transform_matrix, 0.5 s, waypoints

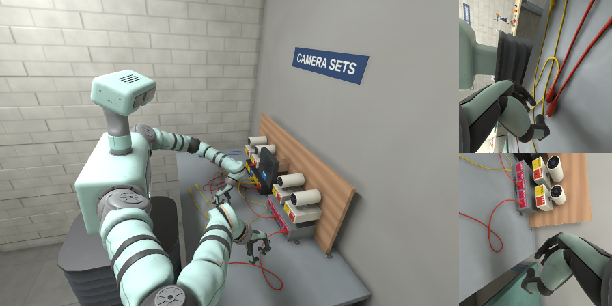R 411 -305 192, 20 -44 -88, 91 42 0, 11, tips 14 22 91, 15 56 92, 6 36 62. L 394 97 31, 5 -48 -88, 100 10 0, 12, tips 14 -23 90, 14 -57 91, 6 -37 62. Base. Camera 182 -668 779, 25 84 -48, 96 -26 5
right matrix: -0.367 0.909 0.197 0.411 0.796 0.416 -0.440 -0.305 -0.482 -0.005 -0.876 0.192; gripper: 0.011; thumb: 0.014 0.022 0.091; index: 0.015 0.056 0.092; middle: 0.006 0.036 0.062
left matrix: -0.082 0.995 0.049 0.394 0.872 0.096 -0.479 0.097 -0.482 0.003 -0.876 0.031; gripper: 0.012; thumb: 0.014 -0.023 0.090; index: 0.014 -0.057 0.091; middle: 0.006 -0.037 0.062
base: 0.000 0.000 0.000

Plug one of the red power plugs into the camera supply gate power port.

right gripper: 0.012; thumb: 0.014 0.022 0.090; middle: 0.006 0.037 0.062
left matrix: -0.069 0.997 0.040 0.395 0.874 0.080 -0.480 0.088 -0.482 0.002 -0.876 0.021; thumb: 0.014 -0.022 0.090; index: 0.014 -0.058 0.091
